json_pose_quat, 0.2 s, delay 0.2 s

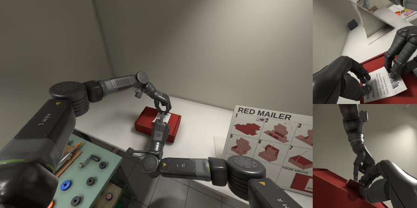R 492 126 909, 87 9 -49, 50 -5 87, 0, tips 16 41 124, 23 52 125, 6 53 125, -10 43 56, -22 41 51. L 568 125 917, -6 -13 -99, -11 99 -12, 8, tips 15 -35 125, 23 -58 125, 6 -58 125, -10 -40 66, -21 -39 60. Base. Head 16 38. Camera 98 25 1388, 73 22 -65, 28 -96 -1
{"right": {"position": [0.492, 0.126, 0.909], "rotation": [0.318, 0.611, 0.611, 0.390], "gripper": 0.000, "thumb": [0.016, 0.041, 0.124], "index": [0.023, 0.052, 0.125], "middle": [0.006, 0.053, 0.125], "ring": [-0.010, 0.043, 0.056], "little": [-0.022, 0.041, 0.051]}, "left": {"position": [0.568, 0.125, 0.917], "rotation": [0.033, 0.054, -0.996, 0.064], "gripper": 0.008, "thumb": [0.015, -0.035, 0.125], "index": [0.023, -0.058, 0.125], "middle": [0.006, -0.058, 0.125], "ring": [-0.010, -0.040, 0.066], "little": [-0.021, -0.039, 0.060]}, "base": [0.000, 0.000, 0.000], "head": [0.279, 0.663]}

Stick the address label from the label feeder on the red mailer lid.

{"right": {"position": [0.491, 0.126, 0.909], "rotation": [0.318, 0.611, 0.612, 0.390], "thumb": [0.017, 0.048, 0.121], "index": [0.022, 0.047, 0.123], "middle": [0.006, 0.048, 0.123], "ring": [-0.011, 0.043, 0.056], "little": [-0.021, 0.041, 0.051]}, "left": {"position": [0.567, 0.119, 0.891], "rotation": [0.031, 0.053, -0.996, 0.064], "thumb": [0.015, -0.035, 0.124]}, "base": [0.000, 0.000, 0.001]}
